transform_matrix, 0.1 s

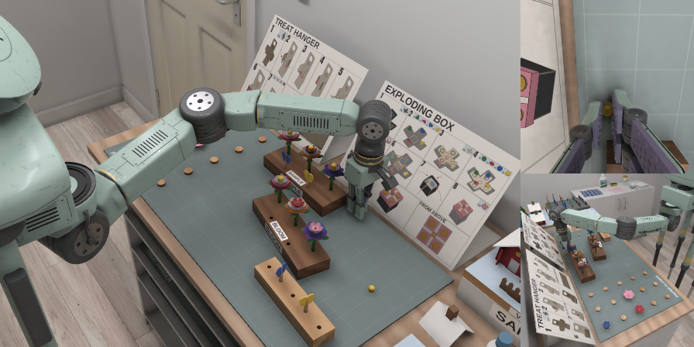R 832 -172 30, 0 0 -100, -100 -2 0, 10. Base. Camera 78 -826 955, 44 62 -65, 82 -57 1
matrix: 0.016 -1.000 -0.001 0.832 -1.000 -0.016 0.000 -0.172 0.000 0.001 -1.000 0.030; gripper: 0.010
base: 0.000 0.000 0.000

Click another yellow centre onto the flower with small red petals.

matrix: 0.016 -1.000 0.001 0.828 -1.000 -0.016 -0.001 -0.171 0.001 -0.001 -1.000 0.046; gripper: 0.000
base: 0.000 0.000 0.001
